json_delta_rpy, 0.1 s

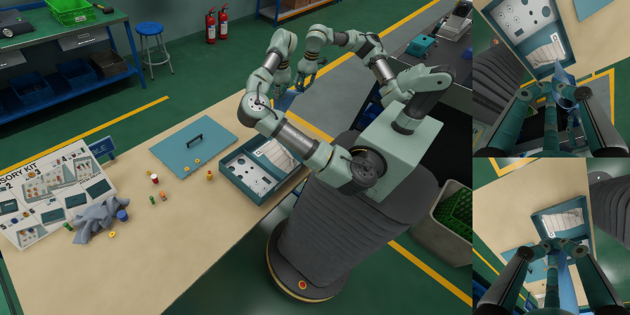R 482 -162 404, 0 0 -100, -64 77 0, 1, tips 0 -2 147, 7 5 148, -11 10 146. L 483 38 453, 2 -17 -99, 100 3 1, 0, tips 0 9 148, 5 -3 148, -6 -4 149. Base. Camera 18 794 1062, 42 -48 -77, -70 -71 5

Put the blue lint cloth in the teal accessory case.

{"right": {"position": {"x": -0.7, "y": -0.7, "z": -3.2}, "rotation": {"roll": 0.0, "pitch": 0.1, "yaw": 1.8}, "grip": 0.05}, "left": {"position": {"x": 1.1, "y": 0.7, "z": 5.9}, "rotation": {"roll": 1.9, "pitch": 0.1, "yaw": -0.2}, "grip": 0.05}}
